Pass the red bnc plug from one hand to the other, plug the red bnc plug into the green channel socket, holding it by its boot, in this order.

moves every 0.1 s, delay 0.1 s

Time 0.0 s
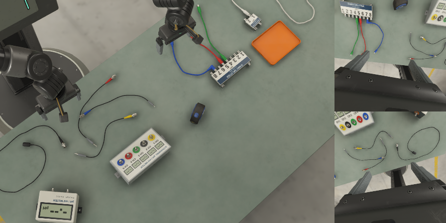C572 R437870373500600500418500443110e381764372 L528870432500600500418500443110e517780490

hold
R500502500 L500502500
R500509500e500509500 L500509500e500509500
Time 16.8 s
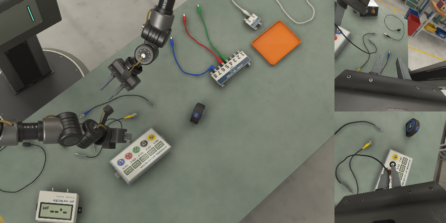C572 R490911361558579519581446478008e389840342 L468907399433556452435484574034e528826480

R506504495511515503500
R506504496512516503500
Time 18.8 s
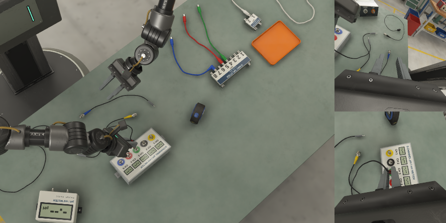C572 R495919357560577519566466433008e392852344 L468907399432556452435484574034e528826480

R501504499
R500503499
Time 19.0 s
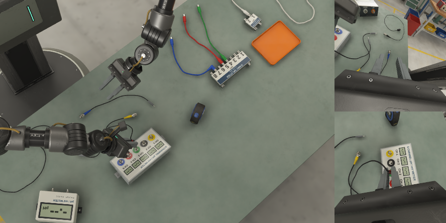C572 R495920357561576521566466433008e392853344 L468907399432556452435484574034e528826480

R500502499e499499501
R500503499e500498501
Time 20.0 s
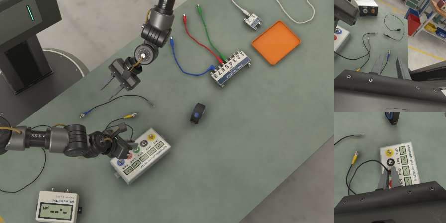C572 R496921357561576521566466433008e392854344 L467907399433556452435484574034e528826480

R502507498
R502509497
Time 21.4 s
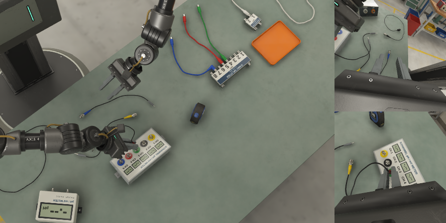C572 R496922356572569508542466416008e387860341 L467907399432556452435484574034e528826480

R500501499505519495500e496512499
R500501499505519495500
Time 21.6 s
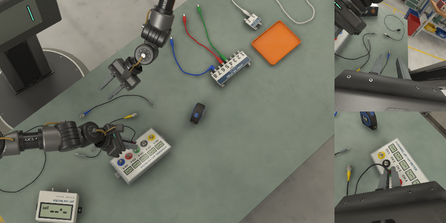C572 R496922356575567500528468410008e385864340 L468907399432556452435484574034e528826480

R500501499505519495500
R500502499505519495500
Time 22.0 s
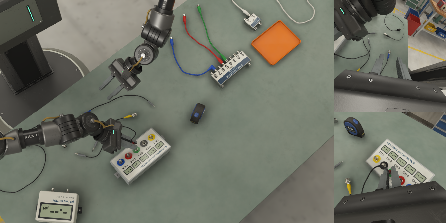C572 R496922355577561483500473404008e385869341 L467907399432556452435484574034e528827480

R500502499505519495500
R500502499505519495500
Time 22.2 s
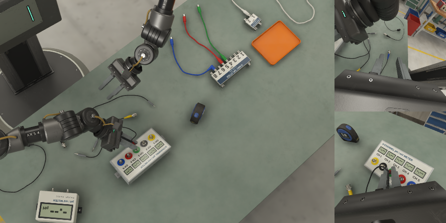C572 R496922355576559474486476404008e386871342 L467907399432556452435484574034e528826480

R500502499505520495500
R500501500504518495500
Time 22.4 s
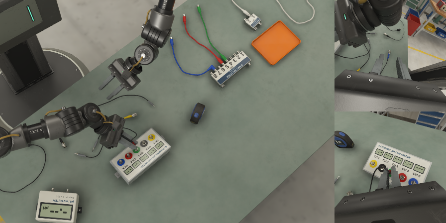C572 R496922355574557466472480406008e388874344 L467907399432556452435484574034e528826480

R499498501503512497500
R499495502
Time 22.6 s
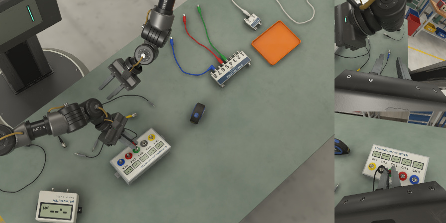C572 R496922355572556458460484410008e390877347 L468907399432556452435484574034e528826480

hold
hold
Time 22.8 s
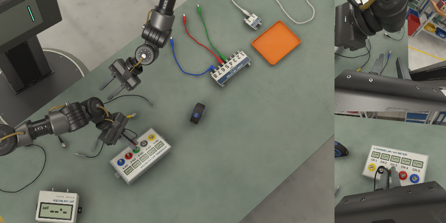C572 R496922355570557458458485410008e390878348 L468908398432556452435484574034e528826480

R498495502
hold
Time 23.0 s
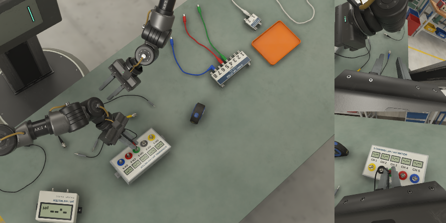C572 R496922355570557458458485410008e390878348 L468907398432556452435484574034e528826480

hold
R499497501
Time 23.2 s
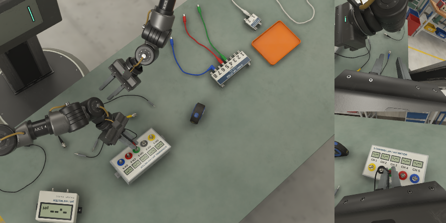C572 R496922355570557458458485410008e390878348 L468907398432556452435484574034e528826480

R500500501499500499522
hold
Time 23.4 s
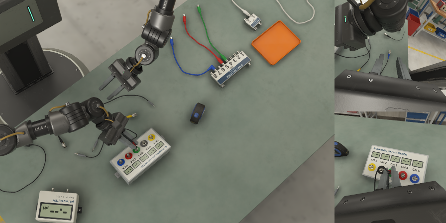C572 R496922355571557458458485410008e390878348 L468907398432556452435484574034e528826480

hold
hold
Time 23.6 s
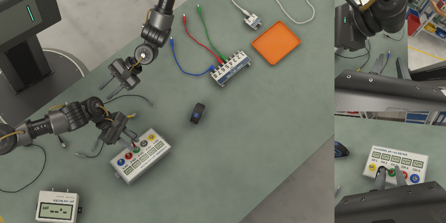C572 R496922355571556457458485410030e390878348 L467907399433556452435485574034e528826480

R498500500
R492494504
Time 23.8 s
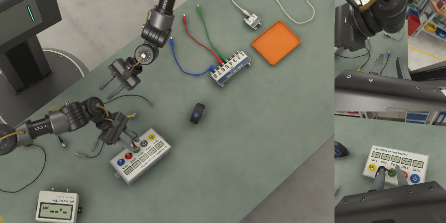C572 R496922355571556457458484410030e390878348 L468907399432556452435484574034e528826480

R486487509e494500494
R482479512e495501496
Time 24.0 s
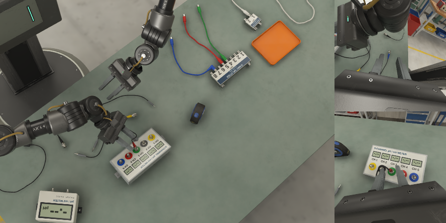C572 R494920356571556457458485410030e390879348 L468907398432556452435484574034e528826480

R481473512e497505499
R482470512e502507504
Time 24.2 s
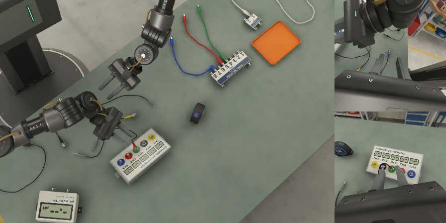C572 R490916359571556458459485410030e388879347 L467907399432556452435484574034e528827480

R484470510500500500500
R487474508
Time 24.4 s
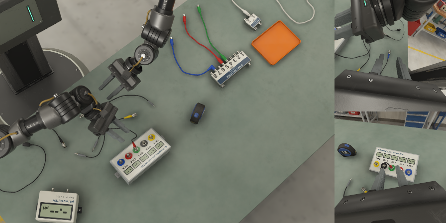C572 R487909361571556458459485410030e388880347 L467907399432556452435484574034e528827480

R490482506e510496506
R495491503e508491504
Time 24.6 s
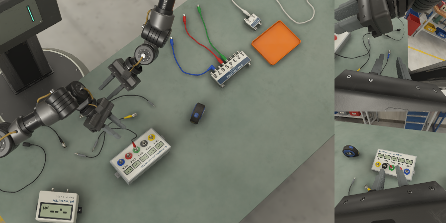C572 R484904363572556458459485410030e389881349 L467907399432556452435484574034e528827480

R498496501
hold
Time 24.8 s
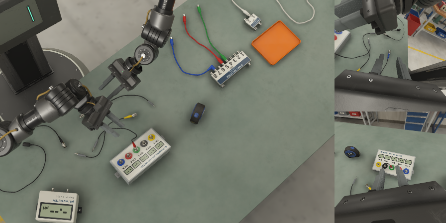C572 R483903363571556458459485410030e391880349 L468907399432556452435484574034e528827480

hold
hold
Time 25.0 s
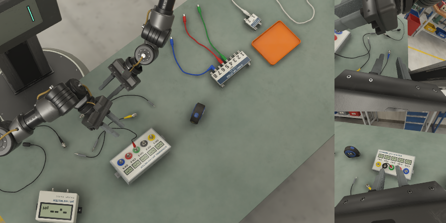C572 R483903363571556458459485410030e391879349 L468907399432556452435484574034e528827480

R500500500
hold
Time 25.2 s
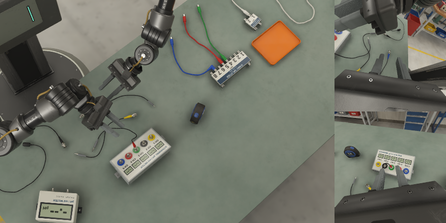C572 R483903363571556458459485410030e391879350 L468907399432556452435484574034e528827480

hold
hold
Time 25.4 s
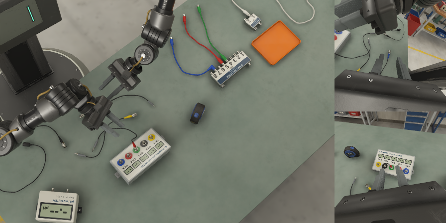C572 R483903363571556458459485410030e391879350 L468907399432556452435484574034e528827480

hold
hold
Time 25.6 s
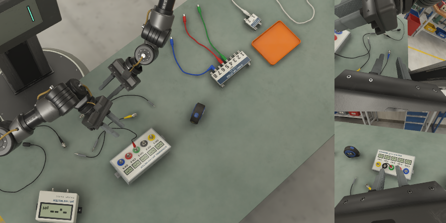C572 R483903363571556458459485410030e391879350 L468907399432556452435484574034e528827480

done
